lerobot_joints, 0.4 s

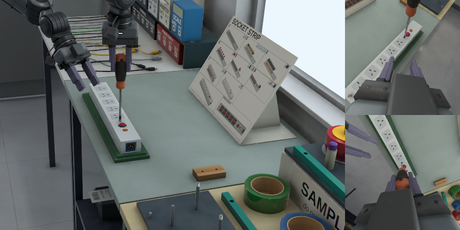R joints 54 39 -104 131 -76 -49 125, 203 -144 227, 6 4 -100, 80 -60 2, 32. L joints -10 36 -56 106 -21 -23 3, 179 -8 131, 12 -70 -71, -99 -17 0, 46. Torso joints 697. Base. Camera -618 -1310 786, 59 67 -44, 77 -64 5
{"right_j1.pos": 53.9, "right_j2.pos": 39.1, "right_j3.pos": -103.9, "right_j4.pos": 130.6, "right_j5.pos": -76.2, "right_j6.pos": -48.6, "right_j7.pos": 124.9, "right_grip.pos": 34, "left_j1.pos": -10.1, "left_j2.pos": 36.1, "left_j3.pos": -56.0, "left_j4.pos": 106.2, "left_j5.pos": -21.4, "left_j6.pos": -22.9, "left_j7.pos": 3.3, "left_grip.pos": 49, "t1.pos": 696.9, "forward.pos": 0.0, "left.pos": 0.0, "turn_left.pos": 0.0}

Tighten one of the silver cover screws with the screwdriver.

{"right_j1.pos": 62.4, "right_j2.pos": 37.3, "right_j3.pos": -112.8, "right_j4.pos": 131.9, "right_j5.pos": -70.2, "right_j6.pos": -45.7, "right_j7.pos": 109.5, "right_grip.pos": 0, "left_j1.pos": -10.2, "left_j2.pos": 36.0, "left_j3.pos": -56.0, "left_j4.pos": 106.1, "left_j5.pos": -21.3, "left_j6.pos": -22.9, "left_j7.pos": 3.2, "left_grip.pos": 49, "t1.pos": 697.2, "forward.pos": 0.1, "left.pos": -0.1, "turn_left.pos": 0.0}
